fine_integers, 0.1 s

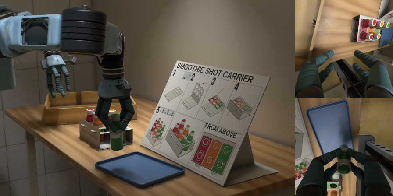R 339 -255 128, 0 0 -100, -100 2 0, 9, tips 19 -12 130, 19 13 130, -19 14 131, -19 -14 131. L 354 229 145, 1 -47 -88, 1 -88 47, 47, tips 19 31 131, 19 -32 131, -19 -31 132, -19 31 131. Base. Camera -201 -1397 471, 48 85 -21, 87 -49 -3
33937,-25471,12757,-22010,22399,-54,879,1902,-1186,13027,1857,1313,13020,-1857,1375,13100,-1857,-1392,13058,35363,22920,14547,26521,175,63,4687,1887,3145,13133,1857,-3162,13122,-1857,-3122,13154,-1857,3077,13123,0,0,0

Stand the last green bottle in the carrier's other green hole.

35539,-19987,14842,-22053,22408,-7,0,1889,-238,12630,1857,12,12441,-1857,-207,12403,-1857,77,12433,35409,22952,14526,26505,177,56,4691,1891,3139,13130,1857,-3132,13118,-1857,-3174,13137,-1857,3108,13127,3,0,2
